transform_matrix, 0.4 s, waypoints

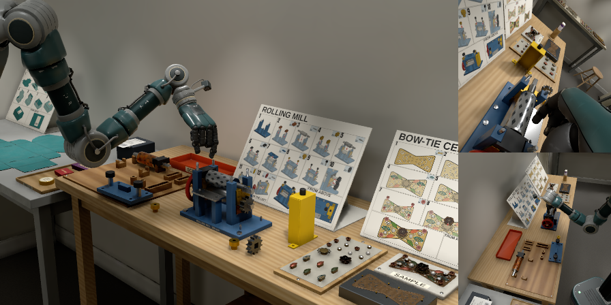R 307 -529 178, -2 -1 -100, -62 -78 2, 28, tips 15 17 124, 15 76 125, 6 44 74, -10 40 66, -22 39 59. Base. Camera -1207 -813 648, 95 13 -29, 14 -99 0
matrix: 0.781 -0.624 -0.016 0.307 -0.625 -0.781 -0.007 -0.529 -0.008 0.016 -1.000 0.178; gripper: 0.028; thumb: 0.015 0.017 0.124; index: 0.015 0.076 0.125; middle: 0.006 0.044 0.074; ring: -0.010 0.040 0.066; little: -0.022 0.039 0.059
base: 0.000 0.000 0.000

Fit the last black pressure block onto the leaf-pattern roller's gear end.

matrix: 0.847 -0.531 -0.012 0.333 -0.531 -0.847 -0.006 -0.512 -0.007 0.011 -1.000 0.178; gripper: 0.035; thumb: 0.015 0.012 0.124; index: 0.015 0.081 0.125; little: -0.021 0.040 0.059
